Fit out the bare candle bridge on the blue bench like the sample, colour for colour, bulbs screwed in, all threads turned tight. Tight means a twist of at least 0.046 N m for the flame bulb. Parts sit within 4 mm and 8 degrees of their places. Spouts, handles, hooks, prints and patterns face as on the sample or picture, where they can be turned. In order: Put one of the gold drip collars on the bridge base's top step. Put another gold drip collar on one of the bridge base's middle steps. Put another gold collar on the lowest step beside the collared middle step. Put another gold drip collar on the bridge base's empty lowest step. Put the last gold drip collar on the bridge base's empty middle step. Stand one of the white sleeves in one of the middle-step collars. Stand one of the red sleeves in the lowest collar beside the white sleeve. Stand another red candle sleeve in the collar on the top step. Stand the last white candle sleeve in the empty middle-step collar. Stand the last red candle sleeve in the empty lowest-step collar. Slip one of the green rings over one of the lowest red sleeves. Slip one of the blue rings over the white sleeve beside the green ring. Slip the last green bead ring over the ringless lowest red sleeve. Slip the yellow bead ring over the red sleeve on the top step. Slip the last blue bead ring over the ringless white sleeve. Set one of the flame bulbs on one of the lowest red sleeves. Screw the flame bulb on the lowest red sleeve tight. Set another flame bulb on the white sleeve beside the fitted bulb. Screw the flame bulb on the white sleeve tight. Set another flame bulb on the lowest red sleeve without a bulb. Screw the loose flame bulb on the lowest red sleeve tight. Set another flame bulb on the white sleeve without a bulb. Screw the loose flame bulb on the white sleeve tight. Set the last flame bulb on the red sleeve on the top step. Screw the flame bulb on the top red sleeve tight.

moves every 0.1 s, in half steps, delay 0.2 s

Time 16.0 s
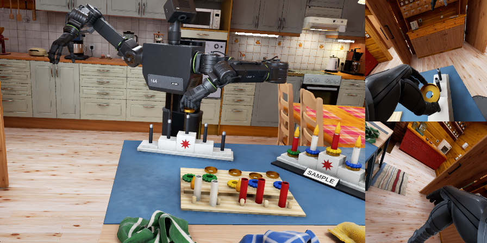C515 R378535586500600500457500410081t513490603i518589604m503590605r489590602l476588586e379486683 L510572560485592537593500537028t513489604i512434605m505462553r492465547l482465543e601532590

hold
L501500503
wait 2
L500502500
L498506499
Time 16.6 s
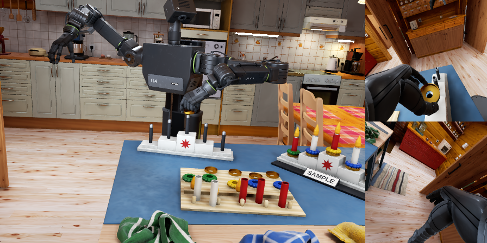C515 R378535586500600500457500410081t513490603i518589604m503590605r489590602l476588586e379486683 L510574561485591538593500537028t513489604i512434605m505462553r492465547l482465543e602533591

L498508499
L499510502
L501510503
L501512503
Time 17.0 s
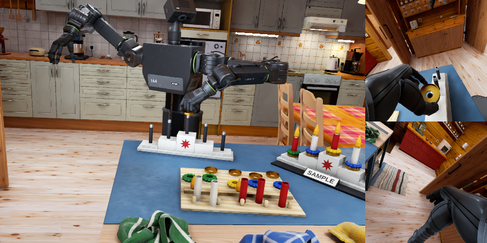C515 R378535586500600500457500410081t513490603i518589604m503590605r489590602l476588586e379486683 L509575561485591538593500537028t513489604i512434605m505462553r492465547l482465543e601533590

L501514503
L499520502t502490499r499499500
L499530502
L501540503
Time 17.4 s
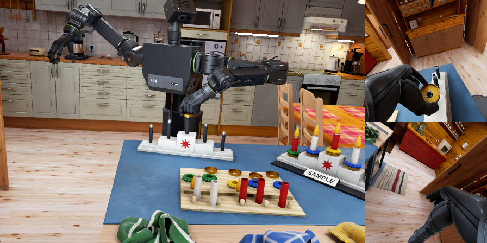C515 R378535586500600500457500410081t513490603i518589604m503590605r489590602l476588586e379486683 L509577561485591538593500537028t513489604i512434605m505462553r492465547l482465543e601533590

L501546503
L501550503
L501554503
L501554503
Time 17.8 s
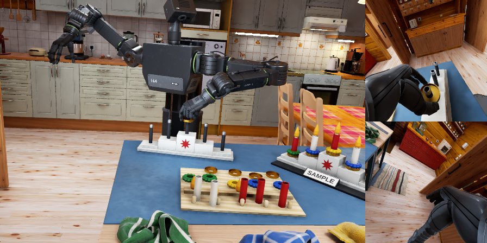C515 R378535586500600500457500410081t513490603i518589604m503590605r489590602l476588586e379486683 L509583561485591538593500537028t514489604i512434605m505462553r491464547l482465543e601533590

L501550503
L501544503
L501532503
L499522502
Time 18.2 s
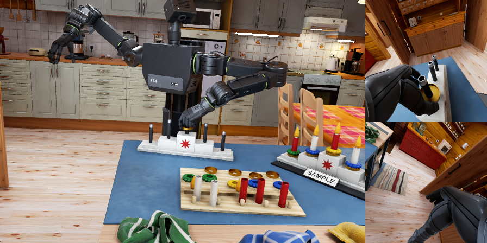C515 R378535586500600500457500410081t513490603i518589604m503590605r489590602l476588586e379486683 L509591561485591538593500537028t514489604i512434605m505462553r491464547l482465543e600534588

L501512503
hold
hold
hold
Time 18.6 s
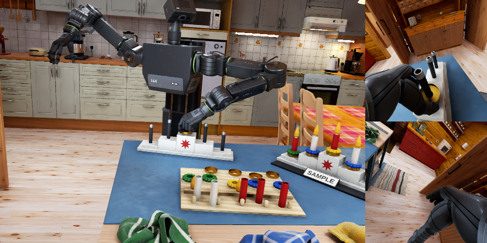C515 R378535586500600500457500410081t513490603i518589604m503590605r489590602l476588586e379486683 L509595561485591538593500537028t514489604i512434605m505462553r491464547l482465543e600535587

Lt500493499i501507499
L500494500t500498500i500502500
L500480500t500501500i500499500
L502464496498498499500t500501500i500499500
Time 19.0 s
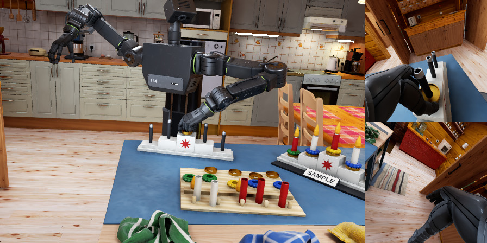C515 R378535586500600500457500410081t513490603i518589604m503590605r489590602l476588586e379486683 L509595561485591538593500537029t514489604i513434605m505462553r491464547l482465543e600535587

L509440484498494499500t500502500i500498500
L519428465500492500500t500503500i500498500
L535446432500486500500t500506500i500494500m500500501r500501501l500500501
L549478402499482502500t499504500m500501505r500500503l500501503
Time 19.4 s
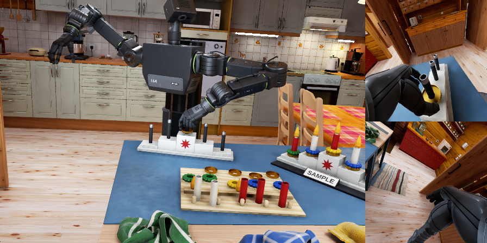C515 R378535586500600500457500410081t513490603i518589604m503590605r489590602l476588586e379486683 L510589559485592537592500539031t514491604i512432605m505462553r491464547l482465543e600534588

L557516383500476500500r500501503
L560546378500472500500m500500505r501502504l501502504
L562566379500470500500m500500505r500501505l500500503
L560576382498470499500r500501504
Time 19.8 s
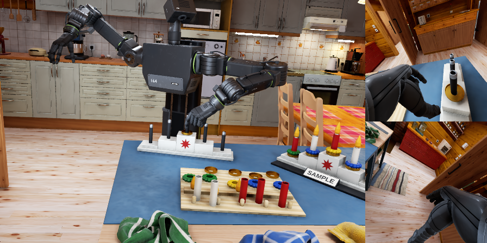C515 R378535586500600500457500410081t513490603i518589604m503590605r489590602l476588586e379486683 L518587542480591536587500549038t513495604i512427605m505463557r491465550l482466546e600534588

L556578389498474499500m500501503r500500503l500500501
L552576396496478498500l500500501
L543568412496482498500m500500501r500500501
L538558427496486498500m500500501r500500501
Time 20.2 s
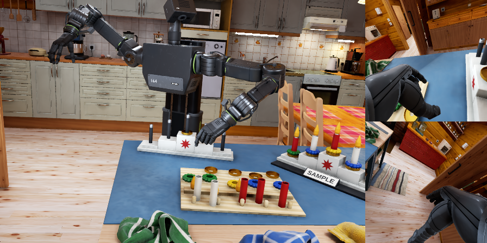C515 R378535586500600500457500410081t513490603i518589604m503590605r489590602l476588586e379486683 L525597526475591533580500560038t513495604i512427605m505463561r492466554l482466548e597536583

L526546448l501501501
L519536465498494499500
L511522481
hold
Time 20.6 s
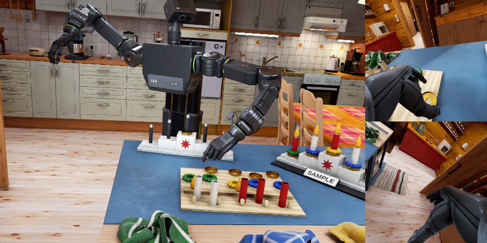C515 R378535586500600500457500410081t513490603i518589604m503590605r489590602l476588586e379486683 L531606515473591531576500565038t513495604i512427605m505463562r492466555l482467549e592539578

L501504498
hold
hold
hold
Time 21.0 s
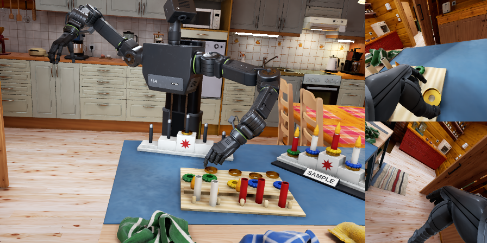C515 R378535586500600500457500410081t513490603i518589604m503590605r489590602l476588586e379486683 L532608513473591530575500566038t513495604i512427605m505463562r492466555l482467550e590541576

L499514502e491498491
L499528502
L499536502
L499534502
L501524503
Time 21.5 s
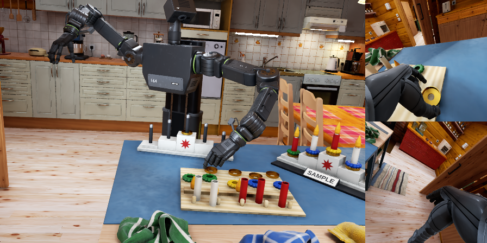C515 R378535586500600500457500410081t513490603i518589604m503590605r489590602l476588586e379486683 L532611513473591530575500566038t513495604i512427605m505463562r492466555l482467550e589541575

hold
hold
hold
hold
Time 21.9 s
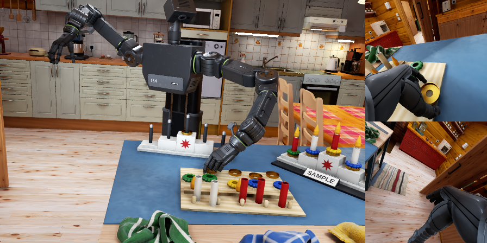C515 R378535586500600500457500410081t513490603i518589604m503590605r489590602l476588586e379486683 L532614513473591530575500566038t513495604i513426605m505463562r492466555l482467550e588542574

hold
L499500502t500494500i500506500
Lt500488500i500512500
Lt500496500i500505500
Lt500493500i500510500m500500497r500500498l500500498
Lt500493499i501510499
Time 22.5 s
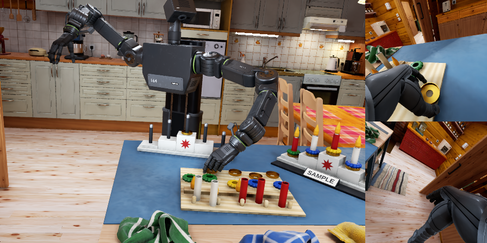C515 R378535586500600500457500410081t513490603i518589604m503590605r489590602l476588586e379486683 L532614512473591530575501566031t513490604i513429605m505463562r492466555l482467550e588542574

Lr500500497l501500498
L501492503m500500497l501499498
L501476503t500491499i500509499r500500498
L499452511m500500497r500500498l500500498
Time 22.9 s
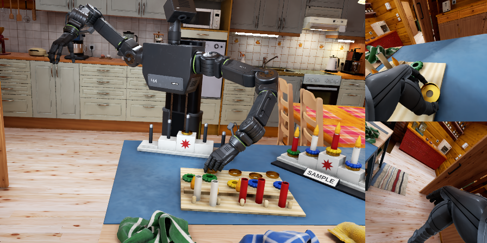C515 R378535586500600500457500410081t513490603i518589604m503590605r489590602l476588586e379486683 L532614513473591530575500566028t513488604i513433605m505463559r492466553l483467547e588542574

L498428524t500491499i500509499m500500497r500500498l500500498
L497408544r500500498
L495396568
L494394590m500500498r500500498l500499498
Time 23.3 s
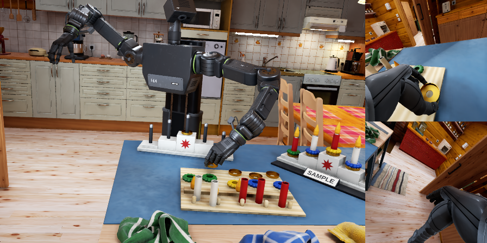C515 R378535586500600500457500410081t513490603i518589604m503590605r489590602l476588586e379486683 L532606515473592530575500566027t513488604i512434605m505463556r492466551l482467545e592539578

L492398607
L492406619
L491414625m500499499r500499499l500499499
L490426627e545490593
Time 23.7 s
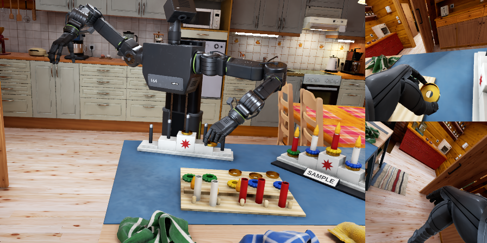C515 R378535586500600500457500410081t513490603i518589604m503590605r489590602l476588586e379486683 L531590530473592529575500566027t513488604i512434605m505463554r492466549l482466543e602534591

L489436624e538494589
L491454613e531498581
L492474598r499499499e522498569
L495496577
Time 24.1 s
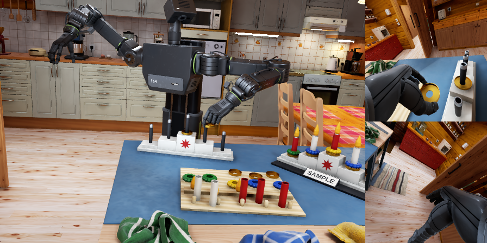C515 R378535586500600500457500410081t513490603i518589604m503590605r489590602l476588586e379486683 L529580546473592529575501567028t513488604i512434605m505462553r492465548l482465543e607532602

L496512550
L498516529
L500512513
hold
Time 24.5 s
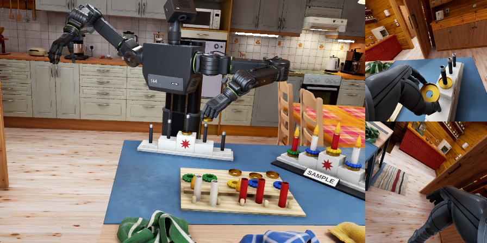C515 R378535586500600500457500410081t513490603i518589604m503590605r489590602l476588586e379486682 L528580558473592530575500566028t513488604i512434605m505462553r491465547l482465543e610532612

L500502504
hold
hold
hold
L499500502
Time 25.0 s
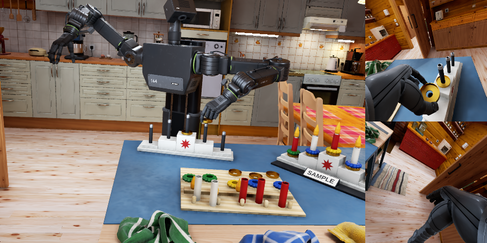C515 R378535586500600500457500410081t513490603i518589604m503590605r489590602l476588586e379486683 L528581558473591530575500566028t513488604i512434605m505462553r491465547l482465543e610532612

L499504502
L499506502
L499508502
L499508502
L499510502
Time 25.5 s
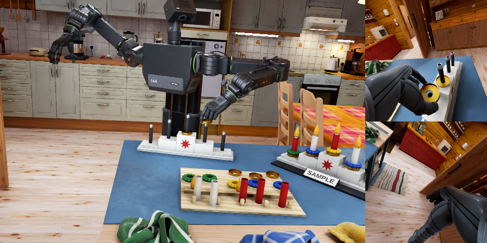C515 R378535586500600500457500410081t513490603i518589604m503590605r489590602l476588586e379486683 L528582558473591530575500566028t513488604i512434605m505462553r491465547l482465543e610532612

L501514503
L501520503
L501530503
L501540503
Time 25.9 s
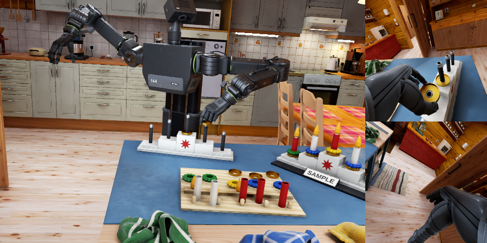C515 R378535586500600500457500410081t513490603i518589604m503590605r489590602l476588586e379486683 L528584558473591530575500566028t513488604i512434605m505462553r491465547l482465543e610532611

L501548503
L499552502
L499554502
L501554503
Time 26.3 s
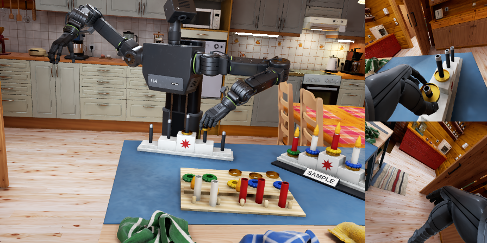C515 R378535586500600500457500410081t513490603i518589604m503590605r489590602l476588586e379486683 L528590558473591530575500566028t513488604i512434605m505462553r491465547l482465543e610532610

L501550503
L501544503
L501532503
L502522501
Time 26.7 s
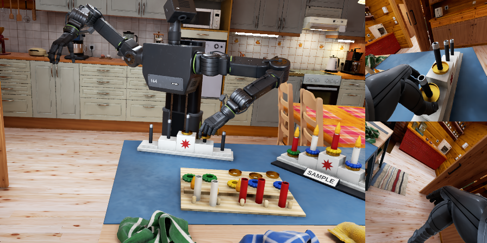C515 R378535586500600500457500410081t513490603i518589604m503590605r489590602l476588586e379486683 L528599558473591530575500566028t513488604i512434605m505462553r491465547l482465543e608532606

L500512500
hold
hold
L501500503
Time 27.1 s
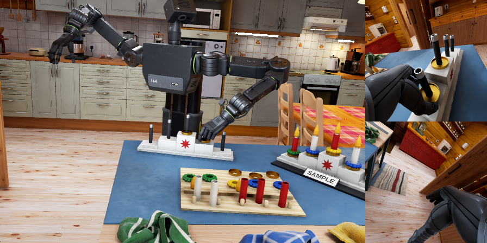C515 R378535586500600500457500410081t513490603i518589604m503590605r489590602l476588586e379486683 L528602558473591530575500566028t513488604i512434605m505462553r491465547l482465543e608532605

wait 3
L499496502t499493500i501507500
L499492502t500498500i501502500
L501482503500498500500t500501500i500499500
L503468499500496500500t501501500i500499500
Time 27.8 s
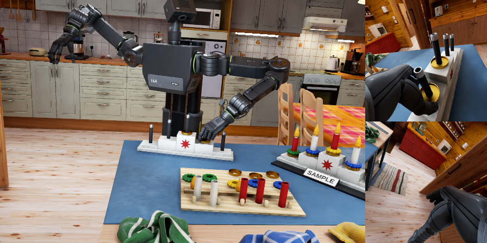C515 R378535586500600500457500410081t513490603i518589604m503590605r489590602l476588586e379486683 L528602558473591530575500566028t513488604i512434605m505462553r491465547l482465543e608532605

L510448485500492500500t500502500i499498500
L518434467498488499500t501502500i500498500e507500520
L534432439498482499500t500506500i500495500m500500501r500500501l500501501e503504511
L548442412498478499500t500505500i500495500m500501505r500502503e499506497
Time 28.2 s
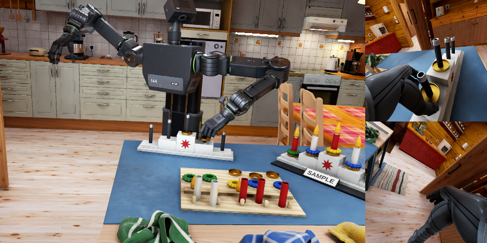C515 R378535586500600500457500410081t513490603i518589604m503590605r489590602l476588586e379486683 L529597557472591530573500568031t513490604i512432605m505462553r491465547l482465543e609532608

L558460393496472498500i500496500m500500505r500501505l500502504e495506484
L564474382497466496500m500500505
L566492379496462495500m500500505r500500502l501502503
L567504377496460495500r500500502l501501502
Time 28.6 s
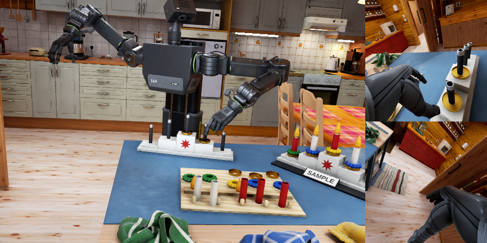C515 R378535586500600500457500410081t513490603i518589604m503590605r489590602l476588586e379486683 L535589546470592526566500575037t513495604i512427605m505463557r491466550l482466544e609532608

L565524381496460495500l501501502
L562542386497462494500m500500501r500500502
L553562403498468495500r500500502
L543576425498474495500l500500501
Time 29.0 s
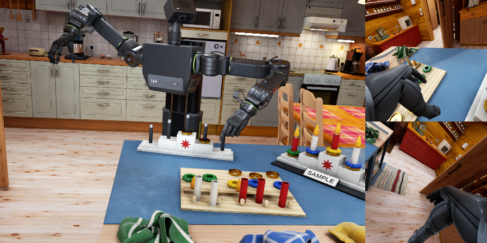C515 R378535586500600500457500410081t513490603i518589604m503590605r489590602l476588586e379486683 L545589526467593519550500587038t513495604i512426605m505463562r491466553l482468548e607533601

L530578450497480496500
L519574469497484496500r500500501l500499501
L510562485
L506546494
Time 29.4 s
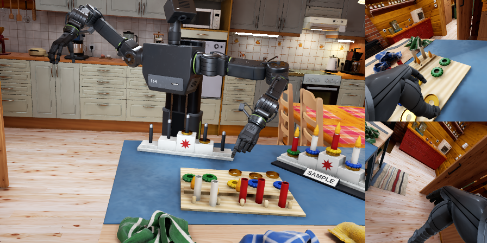C515 R378535586500600500457500410081t513490603i518589604m503590605r489590602l476588586e379486683 L552601512467593513535499594038t513495604i512426605m505463562r491466555l482468549e602535592

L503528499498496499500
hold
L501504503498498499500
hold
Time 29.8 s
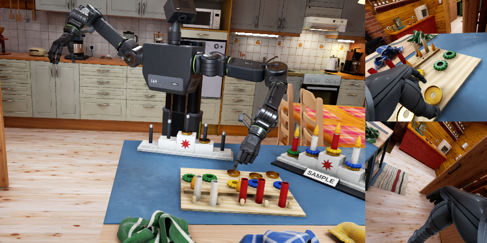C515 R378535586500600500457500410081t513490603i518589604m503590605r489590602l476588586e379486683 L553608510467594511532500595038t513495604i512426605m505463562r491466556l482467550e601536590

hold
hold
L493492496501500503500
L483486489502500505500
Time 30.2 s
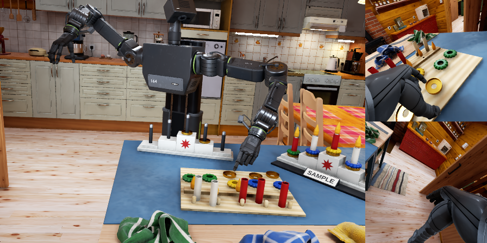C515 R378535586500600500457500410081t513490603i518589604m503590605r489590602l476588586e379486683 L553608510467594511531500595038t513495604i512426605m505463562r491466556l482467550e601536590

L475486479502500508500
L469494474504500509500
L472502476502500508500
L479510484
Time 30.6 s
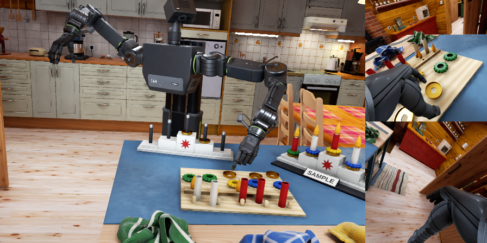C515 R378535586500600500457500410081t513490603i518589604m503590605r489590602l476588586e379486683 L551607508465593512531500595038t513495604i512426605m505463562r491466556l482467550e600536589

L489510492500500504500
hold
hold
hold
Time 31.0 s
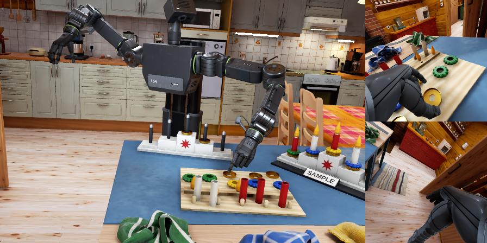C515 R378535586500600500457500410081t513490603i518589604m503590605r489590602l476588586e379486683 L548608506462592513531500595038t513495604i512426605m505463562r491466556l482467550e598537585

hold
hold
L499512502
L499526502
L499534502
